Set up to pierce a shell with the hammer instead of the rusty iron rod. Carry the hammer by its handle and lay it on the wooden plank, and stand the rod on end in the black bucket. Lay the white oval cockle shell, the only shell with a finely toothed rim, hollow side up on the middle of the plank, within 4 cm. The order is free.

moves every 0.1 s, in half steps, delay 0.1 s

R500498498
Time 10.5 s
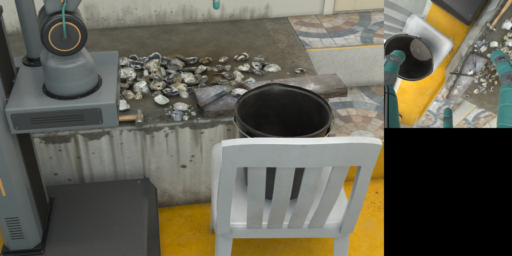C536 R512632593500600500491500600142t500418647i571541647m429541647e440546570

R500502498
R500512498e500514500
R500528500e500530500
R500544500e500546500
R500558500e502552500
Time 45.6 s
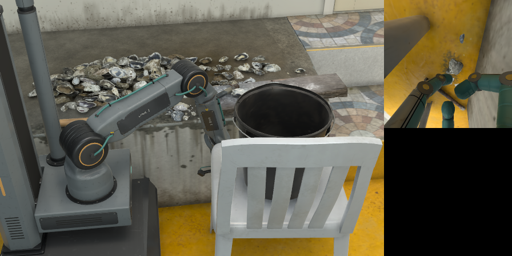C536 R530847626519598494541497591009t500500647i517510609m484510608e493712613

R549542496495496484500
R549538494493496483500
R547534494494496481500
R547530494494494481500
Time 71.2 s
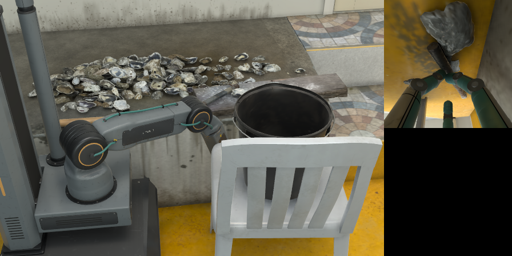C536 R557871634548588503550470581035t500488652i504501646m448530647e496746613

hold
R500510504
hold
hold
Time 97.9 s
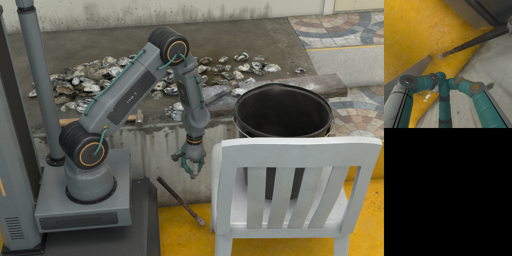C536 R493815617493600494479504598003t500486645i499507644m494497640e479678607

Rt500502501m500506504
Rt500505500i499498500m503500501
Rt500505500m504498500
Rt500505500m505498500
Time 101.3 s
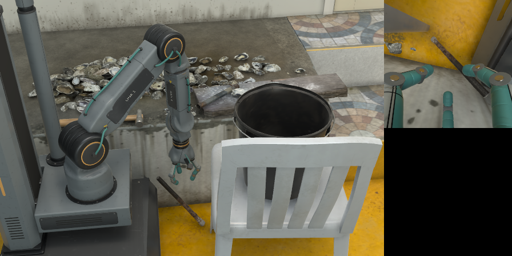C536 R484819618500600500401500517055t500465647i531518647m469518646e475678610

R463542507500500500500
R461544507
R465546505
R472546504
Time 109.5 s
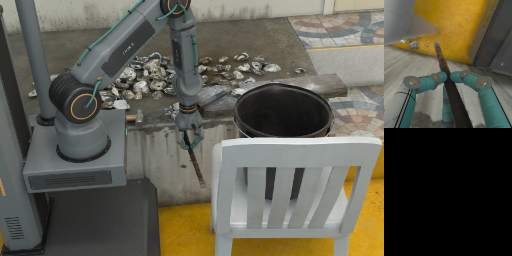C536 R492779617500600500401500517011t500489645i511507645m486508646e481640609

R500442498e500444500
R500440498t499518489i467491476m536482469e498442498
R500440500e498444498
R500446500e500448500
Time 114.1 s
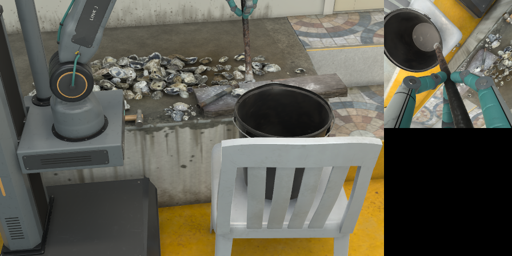C536 R536646590503600501482500598011t500489645i510507645m486509645e458588572

R593512442500508496500t498513493
R587530447500508496500t498513493
R572552456502506498500t498513493
R553572470504506500500t498513493
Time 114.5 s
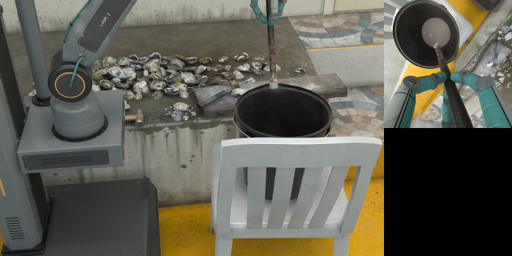C536 R553648581505600501487499599011t500489646i511507645m486509645e472597569

R534586483506504501500t498513493
R517594493506502503500t498513493
R506596499506500503500t498513493
R500598504506500504500t498513493
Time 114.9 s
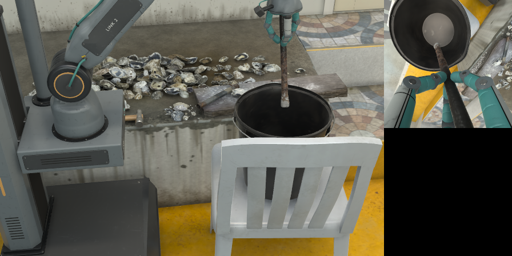C536 R560663577504600504490496599011t500489646i511507645m486509645e479602567

R498598504506500504500t498513493
R498596504506500504500t498513494
R498596504506500503500t498513494m539484466
R498594504506500503500t497513493
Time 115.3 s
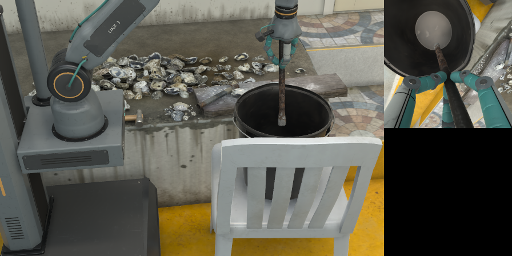C536 R561680578501600508490492599011t500489646i511507645m486508645e482605567

R498592502t497513493i467491476
R498588502t497513493
R498584500t497513493
R498582500500500500500t497512493
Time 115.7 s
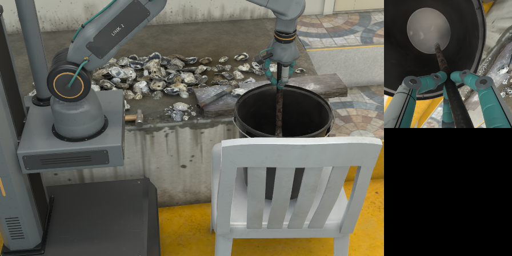C536 R561697579500599510490490599011t500489646i511507645m486509645e486609567

R498580500t497512493
R498576500t497512493
R498564500t497512493
R498548500t497512493
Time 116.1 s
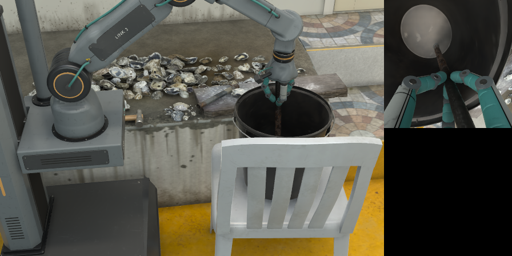C536 R560712579499599510490490599011t500489646i511507645m487509645e491614567

R498524498t497513493
Rt497512493
Rt497512494
R498494500t497512494
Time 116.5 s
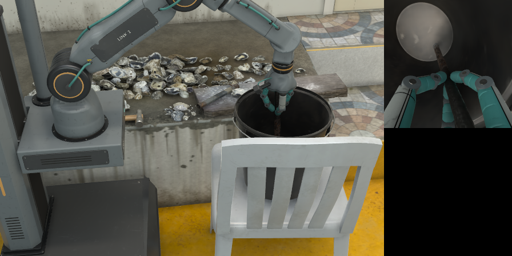C536 R560719579499599510490490599011t500489646i511507645m487509645e493617567

Rt497512494
Rt497513493
Rt497513493
Rt497513493
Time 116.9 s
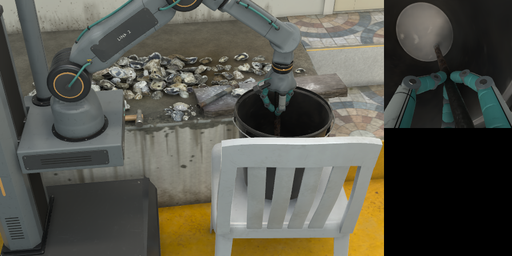C536 R560719579499599510490490599011t500489646i511507645m487509645e493617567

R498494500t497513494
Rt497513494
Rt497513493
Rt497513493
Rt497513493
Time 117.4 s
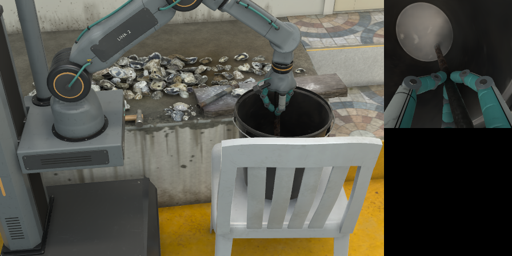C536 R560719579499599510490490599011t500489646i511507645m487509645e493617567

Rt497512493m538484466
Rt497512493
R498496500t497512493
R498502500t497512493
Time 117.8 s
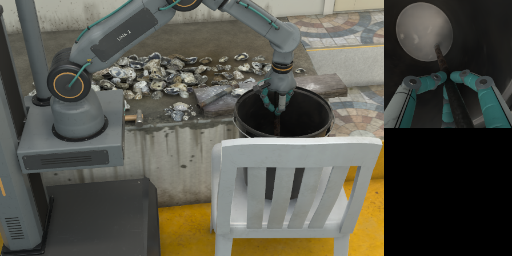C536 R560719579499599510490490599011t500489646i511507645m487509645e493617567

R498506500t497512493
R498508498t497512494
R498506498500500500500t497512494
R498506498t497512494
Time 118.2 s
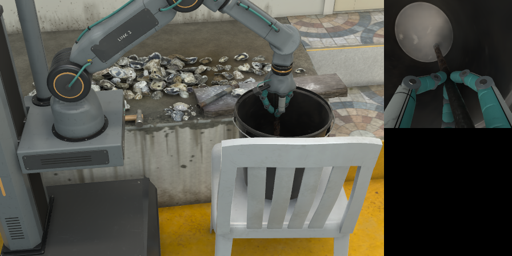C536 R560721579499599510490490599011t500489646i511507645m487509645e493618567

R498508500t497513493
R498508500t497513493
R498508500t497513493
R498494498t497512493
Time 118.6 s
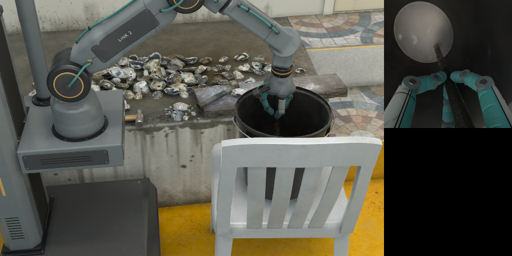C536 R560722579499599510490489599011t500489646i511507645m487509645e494619567

Rt497512494
Rt497512494
Rt497512494
Rt497512493
Rt497513493
R500498500t499507496i480494488m524489484
Rt500501500i498499499m503499499
Rt500498500i501501500m499501500
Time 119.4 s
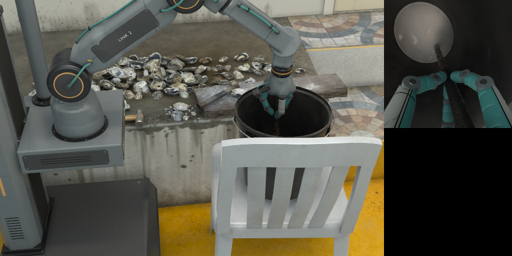C536 R560722579499599510490490599011t500489646i511507645m487509645e494619567

R498498500t500498500i501502500m499501500
hold
hold
hold
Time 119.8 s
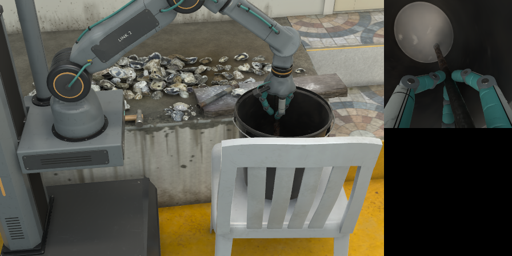C536 R560722579499599510490490599016t500486646i514508646m484510646e494619567

hold
R498494502
R497484506m501499499
R497472510498500500500i499499499
R497464512
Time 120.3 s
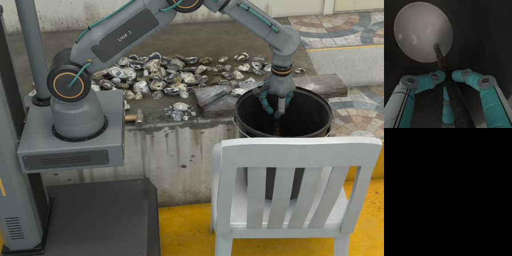C536 R560721579499599510490490599017t500486646i514509646m484510646e493618567

R499462514498500500500
R497462516498500500500i498500499
R497464516m502500499
R497462516498500500500
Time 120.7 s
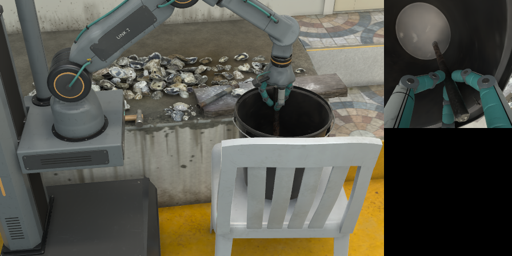C536 R560715582499600509490491599016t500486646i513508645m484510645e491616569

R499462516498500500500
R499462516
R496464518498500500500
R497464516
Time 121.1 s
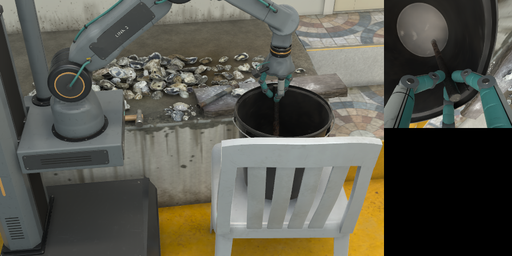C536 R559709585499600508490492599016t500486646i513508645m485510645e489613571

R497462516496500500500
R499458514m502499500
R497454512496500500500
R497448508
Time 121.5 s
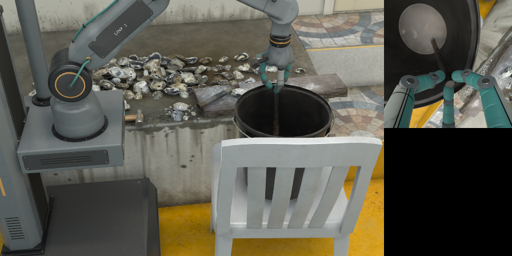C536 R559703587500600506490494599016t500486646i513508645m485510646e487611572

R498442504498500500500t500499500i499499500
R498438500498500500500t500497500i502500501m501499500
R500444498498500500500m499499501
Ri503501501
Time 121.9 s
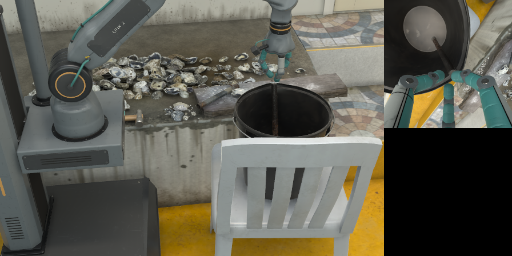C536 R559693588500600504490496599015t500484646i513508645m487509645e485609573

Ri502501501
R498494500
hold
Rm499500500
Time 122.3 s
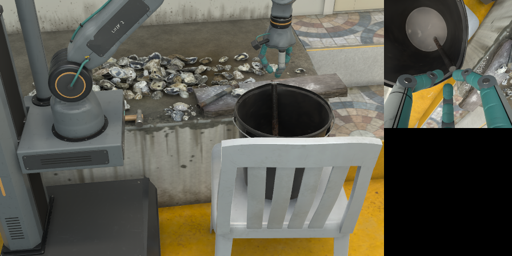C536 R559690588500600504490496599018t500483646i515509646m485509646e484608573

R496498500t500494500i505503500m495503500
R479498508t500482500i515509500m485509500
R454498522t500477500i520511500m480511500
R422496540498500500500t500483500
R399494552
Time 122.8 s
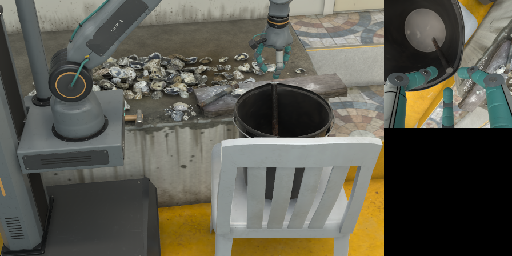C536 R556690589500600504490496599046t500468646i526515646m474515646e482606573

R384494560
R378496562
R376500566
R376506566
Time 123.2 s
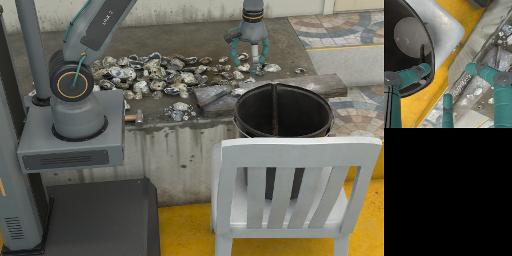C536 R538690599500600503490497599065t500459646i535520646m464520646e469595577

R380512570500500502500
R381520572
R385530575
R389538575
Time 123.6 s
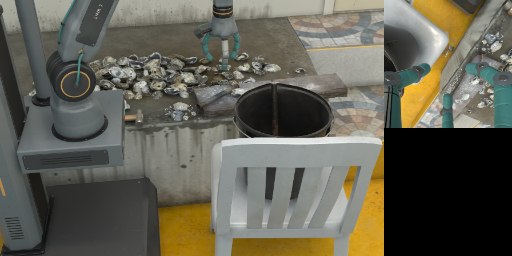C536 R518692611500600502490498599066t500459646i535520646m464520646e456589581

R395546575500500500500
R399552578
R403560578500500502500
R407566578500500502500
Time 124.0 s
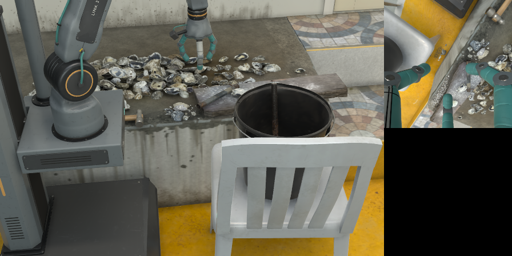C536 R499699624501600502490498599066t500459646i536520646m464520646e449587587

R407568574
R404570570
R398568562500500500500
R393566553
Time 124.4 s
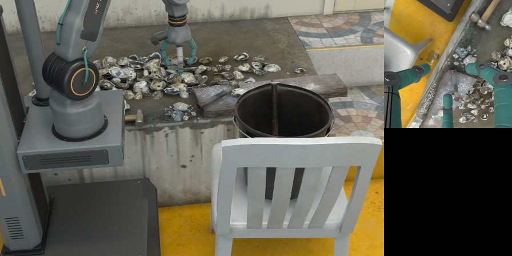C536 R483711637500600501490499599066t500459646i536520646m464520646e447590597

R386564544
R383562536
R377558526
R374554517
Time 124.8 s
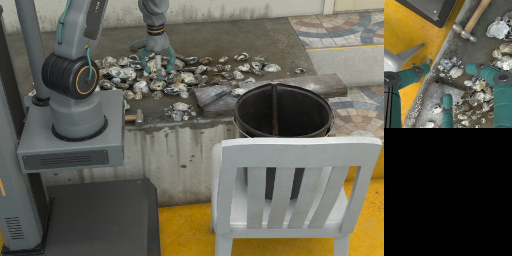C536 R464723645500600501490500600066t500459646i536520646m464520646e442594608

R371550507
R371548501500500502500
R370548495
R370548493
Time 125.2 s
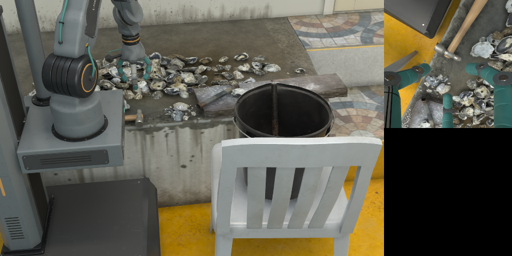C536 R443732647501600501490499600066t500459646i536520646m464520646e432597617

R372552491
R376556491
R384566494500502500500
R396572499
